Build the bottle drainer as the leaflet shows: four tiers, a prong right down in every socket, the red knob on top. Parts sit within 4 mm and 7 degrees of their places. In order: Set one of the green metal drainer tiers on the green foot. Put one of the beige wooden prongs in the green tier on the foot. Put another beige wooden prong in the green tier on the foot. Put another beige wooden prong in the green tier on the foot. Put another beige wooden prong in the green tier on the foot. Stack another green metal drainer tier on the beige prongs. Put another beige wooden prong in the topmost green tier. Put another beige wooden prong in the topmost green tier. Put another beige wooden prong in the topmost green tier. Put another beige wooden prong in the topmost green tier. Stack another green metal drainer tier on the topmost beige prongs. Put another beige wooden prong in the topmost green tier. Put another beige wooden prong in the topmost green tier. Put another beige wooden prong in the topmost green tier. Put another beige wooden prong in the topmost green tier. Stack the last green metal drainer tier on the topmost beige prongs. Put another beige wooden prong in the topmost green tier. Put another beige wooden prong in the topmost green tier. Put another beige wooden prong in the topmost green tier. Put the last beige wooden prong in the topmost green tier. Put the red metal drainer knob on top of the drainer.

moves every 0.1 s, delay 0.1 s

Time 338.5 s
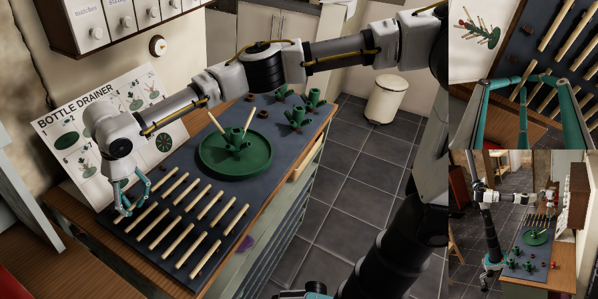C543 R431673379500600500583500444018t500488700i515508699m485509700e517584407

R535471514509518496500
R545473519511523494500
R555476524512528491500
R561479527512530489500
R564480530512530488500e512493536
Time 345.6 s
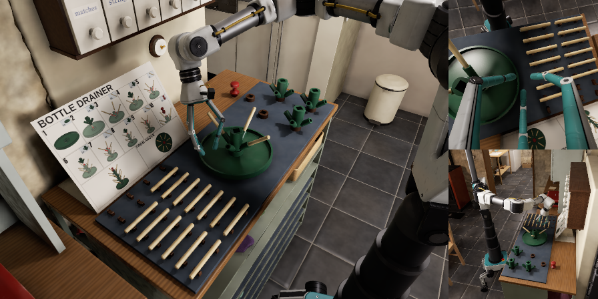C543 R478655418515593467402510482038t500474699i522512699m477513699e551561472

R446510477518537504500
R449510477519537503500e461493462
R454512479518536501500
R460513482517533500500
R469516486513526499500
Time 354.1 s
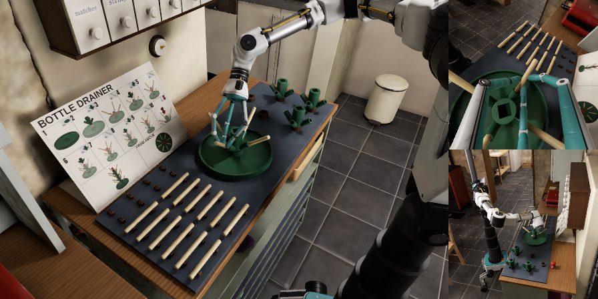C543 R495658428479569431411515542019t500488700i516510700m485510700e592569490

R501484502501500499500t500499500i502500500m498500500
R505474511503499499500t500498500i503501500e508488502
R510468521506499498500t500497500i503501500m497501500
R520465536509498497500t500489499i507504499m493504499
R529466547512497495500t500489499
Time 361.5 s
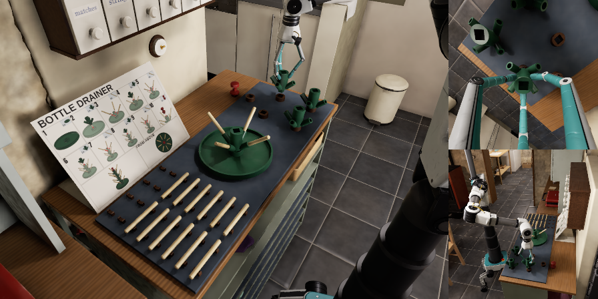C543 R553651529500600500404500528034t500477698i520512699m479513699e631546490

hold
hold
R500491497500501501500
R498484494
R494475486500504500500
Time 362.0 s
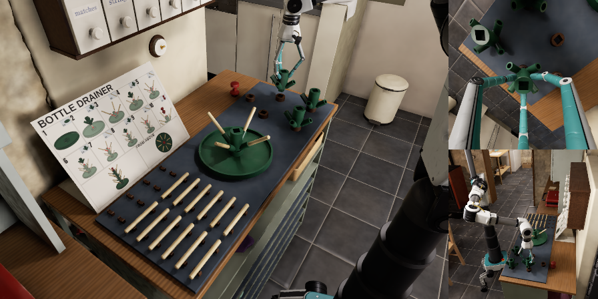C543 R553650529500600500404500528034t500477698i521512699m479513699e631545490

R488470475500507500500
R480467461500511500500
R473466450500514500500
R467466440500516500500
R463467434500517500500
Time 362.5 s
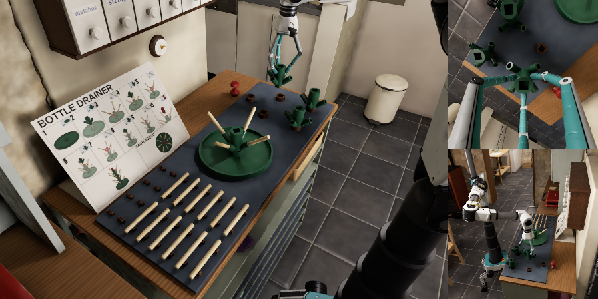C543 R546639516500600500408500540034t500477698i521512699m479513699e633544489

R461469430500516500500
R461471428499516500500
R461473427499516500500
R461475427499516500500
R460478427500516500500
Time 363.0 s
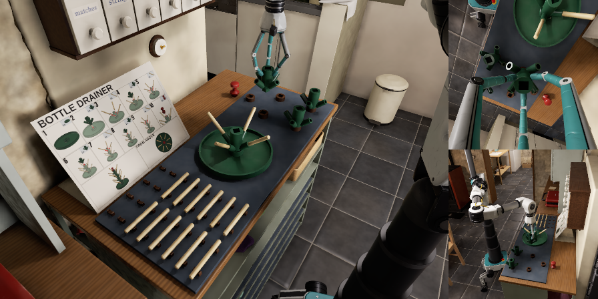C543 R530627488500600500420500560034t500477698i521512699m479513699e624549491

R460482427500516500500e446523501
R459488426500517500500e441522498
R460495426500518500500
R463505431500519500500
R467513438499518500500
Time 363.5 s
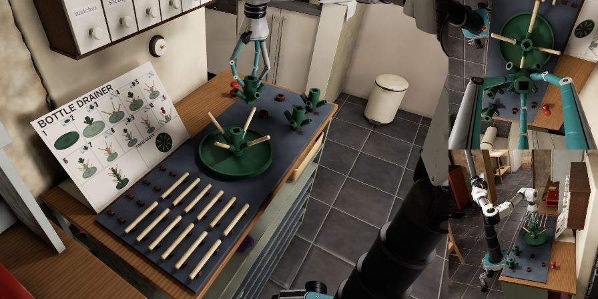C543 R513623458500600501437500578034t500477698i521512699m479513699e601559491

R475518453499515501500t500518495m526484490
R484520467499511501500
R492518482
R497513491
R499507496
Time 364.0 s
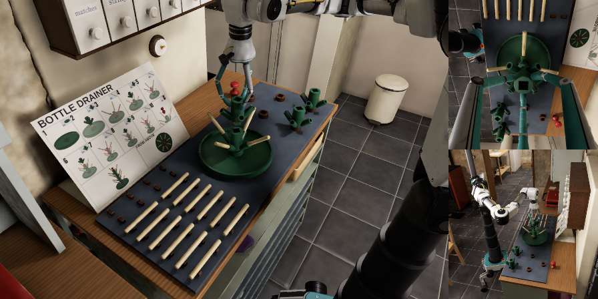C543 R504630442500600500451500587034t500477699i521512699m479513699e584567487

hold
hold
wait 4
R502499498501501500500
R502501497
R502504497502502500500
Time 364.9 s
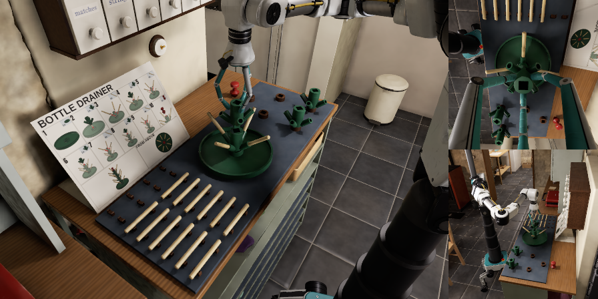C543 R504632442499600500452500587034t500477699i521512699m479513699e584568486

R501505497
R501506497
R501505498
R501506498
R501505498
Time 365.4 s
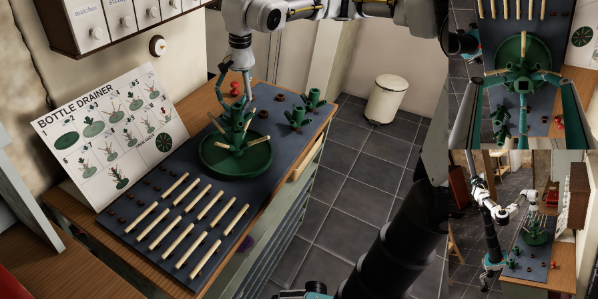C543 R504635441499600501453499588034t500477699i521512699m479513699e584570486

R501506498
R501505498
R501505499
R501505499
R501505499
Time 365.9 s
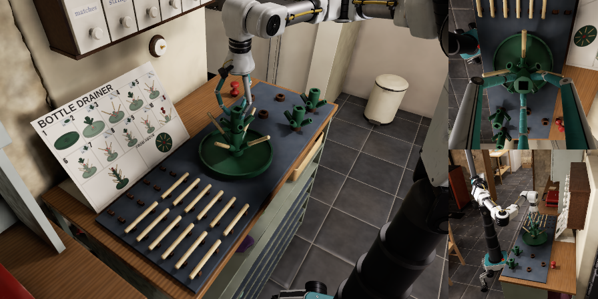C543 R504638441500600501453499588034t500477699i521512699m479513699e584571486

R501504498
R501503498
R501502498
hold
hold
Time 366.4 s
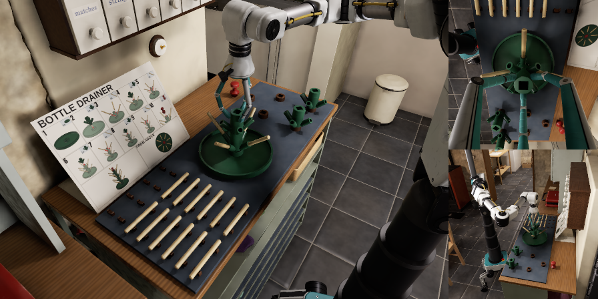C543 R504640441500600501453499588034t500477699i521512699m479513699e584572486

R501499498t500515496i477487491m522487492
Rt500506498i490495497m509494497
Rt500499500i501500500m499500500
Rt500499500i501500500
Rt500498500i501501500m499501500
Rt500498500i501501500m499501500
R501499499t500496500i504502500m497502500
Rt500495500i505503500m495502500
Rt500495501m496501500
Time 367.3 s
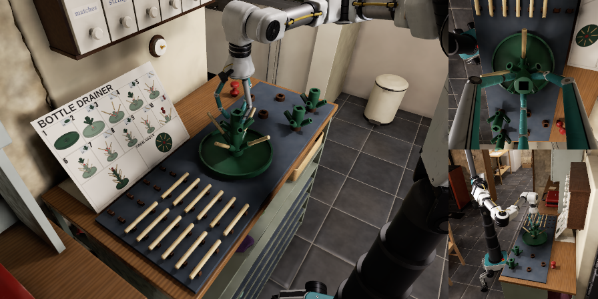C543 R504641441499600501453499588044t500472699i525515700m475515699e584572486

hold
hold
R500493498
R499485497
R494473491500498500500
R487465483500496499500
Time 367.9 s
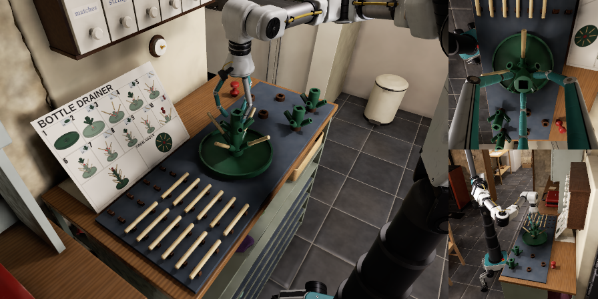C543 R504638441499600501453499588051t500468700i528516700m472516699e584571486

R473460470500493499500
R461461458500491499500e445495479
R450471447500489500500
R444485441500488500500e433493465
R444505439500488500500e436496460
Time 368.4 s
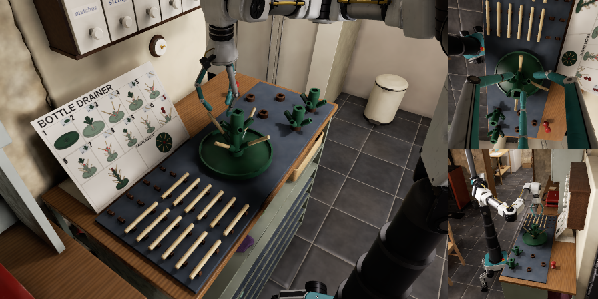C543 R491625427500600501443499582051t500468700i528516700m472516699e567570479

R444520440500489500500e441501456
R446533442500490501500
R448541445500491501500
R450547447500491501500
R451550448500491501500
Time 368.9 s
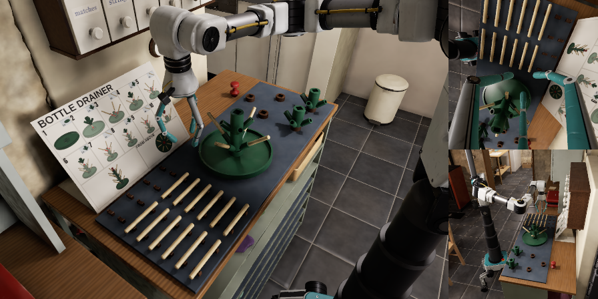C543 R468635403501600501432500573051t500468700i528516700m472516699e542571460

R451551448500490501500
R451550448499489502500
R453547450499489502500
R456544453499489502500
R465539462500490502500
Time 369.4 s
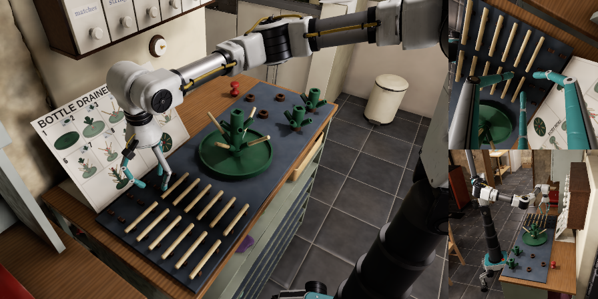C543 R448655382502600500422501562051t500468700i528516700m472516699e526579433

R474534472500492502500
R485526483
R493518492
R498510497500499501500
hold
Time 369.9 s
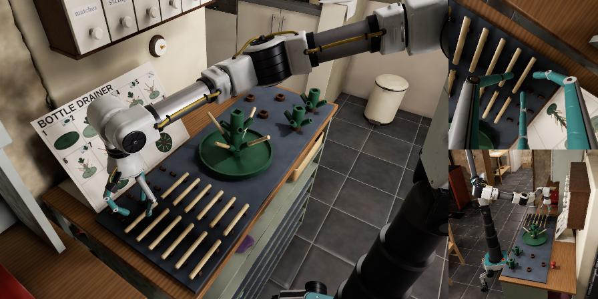C543 R438667372501600500417501555051t500468700i528516700m472516699e521582412

hold
hold
R501499499
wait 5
R502499499
hold
hold
hold
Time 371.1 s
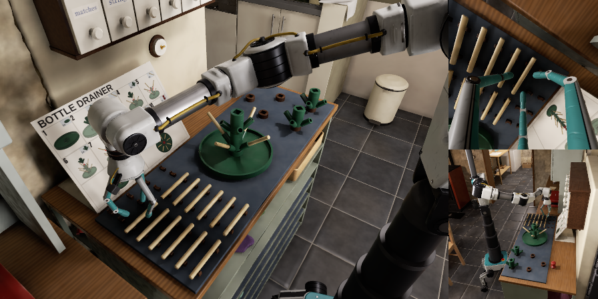C543 R438669372501600500416500555051t500468700i528516700m472516699e521582411

R501505499t500502500i499499500m501500500
R500511499t500505500i496497500m504498500
R500517499500500501500t500505500
R500519499t500504500i496497500m504498500
R501515498
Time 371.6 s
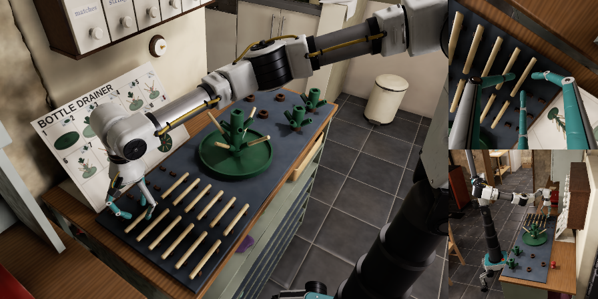C543 R438672373500600500417500555042t500473700i524514700m475514699e521584410

R501509499t500509498i489494497m510494498
R501504499t500502500i498499500m501499500
Rt500498501i502501501
Rt500495501
Rt500498500
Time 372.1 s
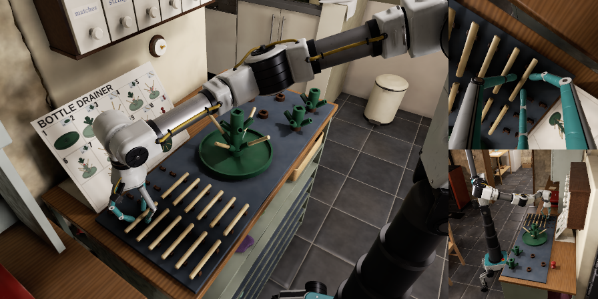C543 R438676372500600500417500555036t500476700i521512700m479512699e522586408

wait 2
Rt500506501i493497500m507496501
hold
Rt500507501
Rt500509499
Rt500508499
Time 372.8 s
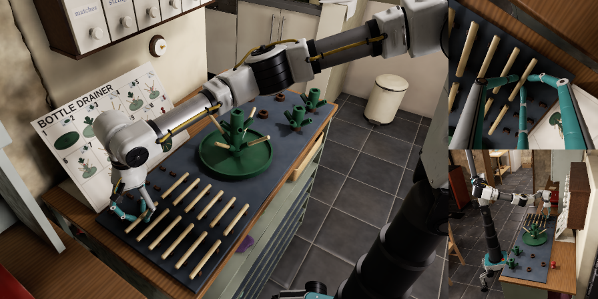C543 R438676373500600500417500555022t500482701i515509700m485509700e522586408

hold
Rt500505499m500500499
Rt500507498i500499499m500499498
Rt500509498i501498499
Rt500510497i501497499m500498499
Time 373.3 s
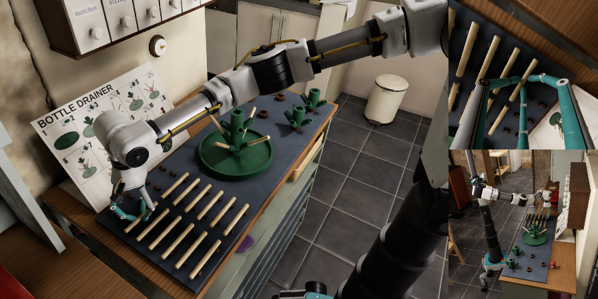C543 R438676372500600500416500555019t500488700i515510699m485510699e522586408

Rt500510497i501496500m500497500
Rt500510496i501495500m500496501
hold
hold
R501492500
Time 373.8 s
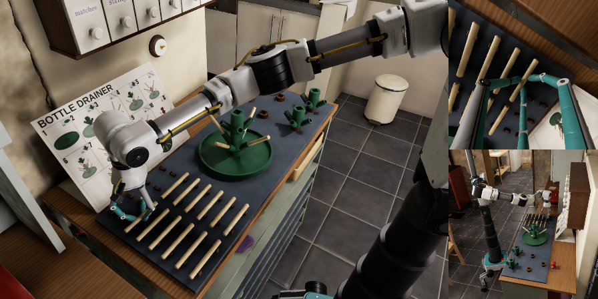C543 R438676372500600500417500555019t500489699i516510700m485510700e522586408

R502485501500501500500
R505474507498503501500
R511466514494506502500t500499501i499498500m500497499
R519461529489511505500t500498501i498497499m500496498e522498575
R527459542485515507500i497496499m500494498
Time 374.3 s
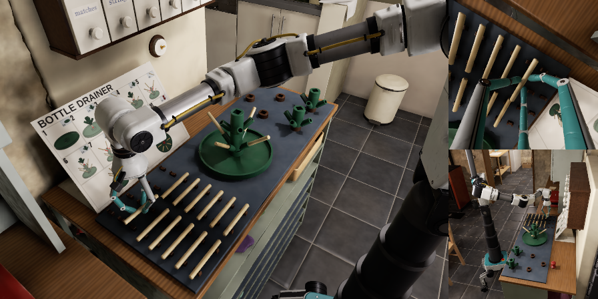C543 R440668375498600497419501558019t500488700i516510700m485510700e523585416

R535458553483517508500t500502500i498496499
R540458559482518509500t500505498
R542458562483518510500t500509497m501499500
R543460563483518511500e580498581
R544460563485517512500
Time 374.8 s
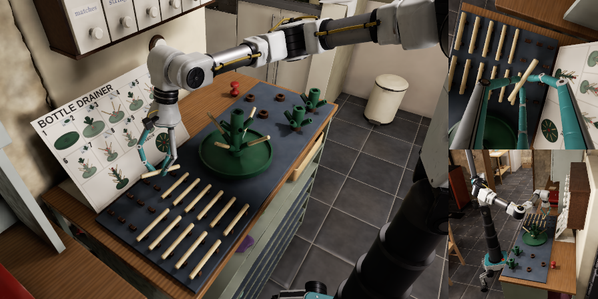C543 R452652397482595476435507576018t500487700i514509699m484508699e544587454

R544461562485517513500t500503499i501500500m501501501
R544463562486517514500t500504499i502500500
R544465561486517516500t500505498i502499500m501500501
R542470557488517517500t500505498i502498500m501498500
R540476550489516517500t500505499i500496500m501495500
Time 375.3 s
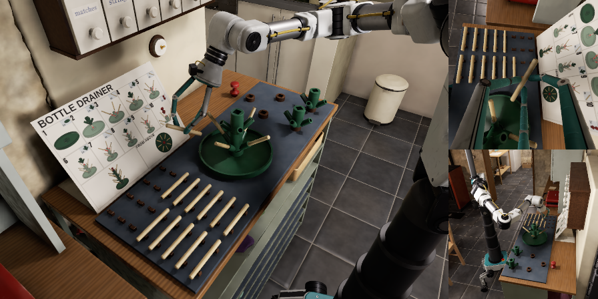C543 R468636423456583465454512588020t500489699i516510700m485511700e581582481

R535486537492513515500i499495500m500493499
R530494526494510511500
R522501514497506507500
R514504506
R508504501
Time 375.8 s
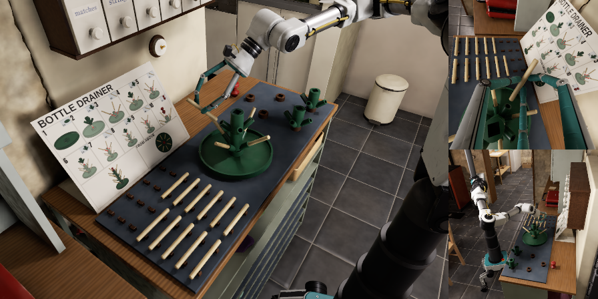C543 R479631437437570466466514593019t500488700i516509700m485509700e610569490

hold
hold
hold
R501499498
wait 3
R502501499
R504504500
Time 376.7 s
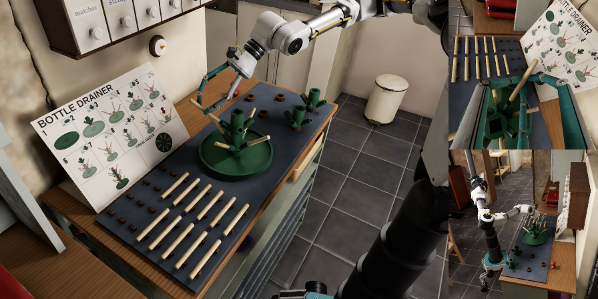C543 R481632437436569466466514593019t500488700i516509700m485509700e612567490

R506506501
R507506500
R508506500500499500500
R508506499
R510507500
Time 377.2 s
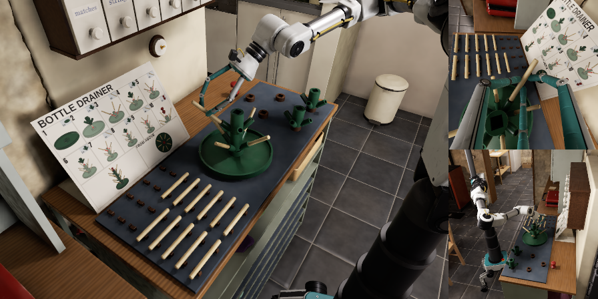C543 R482634438437569466466514593019t500488700i516509700m485509700e614566490

R511508500
R511508500
R510508500
R508507499
R507505499
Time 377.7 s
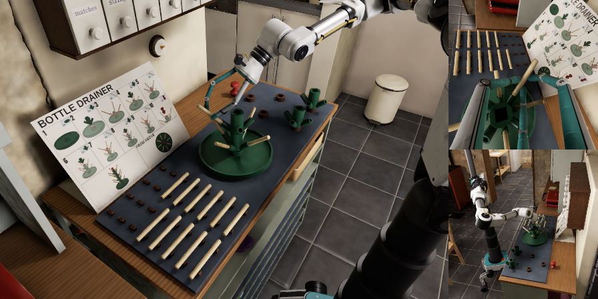C543 R486638439437569466466514593019t500488700i516509700m485509700e616564491

R505503499
hold
hold
R502500498
hold
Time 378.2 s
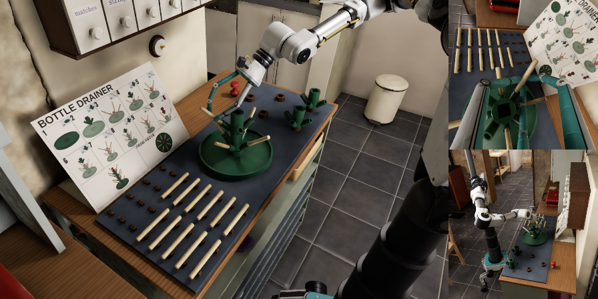C543 R488640439437569466466514593019t500488700i516509700m485509700e617564491

hold
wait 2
Rt500501500i500500499m500500499
R501498499t500501500i499500500m500500501
R500492499501500499500t500499500i501500500m499500500
R499484499t500498499i502500500m498500500
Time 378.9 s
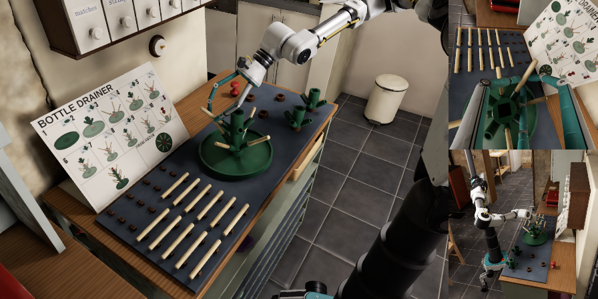C543 R488640439437569466465514593020t500487701i516510700m485510700e617564491

R494470496502498497500i503501500m497501499
R489460491503495494500t500497500i503502500m497501500
R480452481506489488500t500490500i506504500m494504500e460514499
R473452470509485484500t500489500i506503500m494503500e434525494
R467462461512481481500i503501500m497502500e412531487
